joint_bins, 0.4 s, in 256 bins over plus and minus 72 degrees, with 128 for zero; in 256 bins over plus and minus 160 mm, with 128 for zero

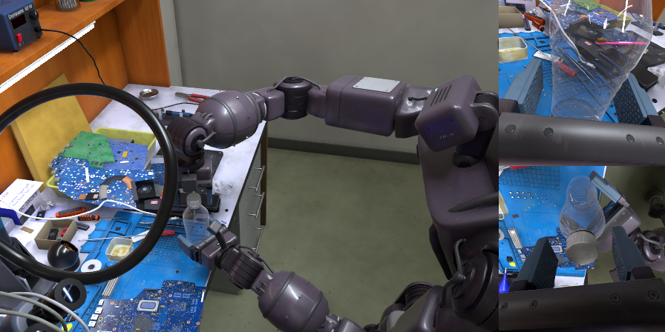R joints 104 40 -62 81 -97 98 136, 745 -36 201, 0 -1 -100, -96 -28 1, 64. L joints 41 -7 -7 94 -150 22 -34, 749 -36 80, 85 -52 1, -52 -85 0, 82. Torso joints 132. Camera 441 698 883, 18 -78 -60, -98 -21 -1

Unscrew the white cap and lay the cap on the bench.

128 128 128 128 128 128 128 150 128 128 128 128 128 128 128 190 128
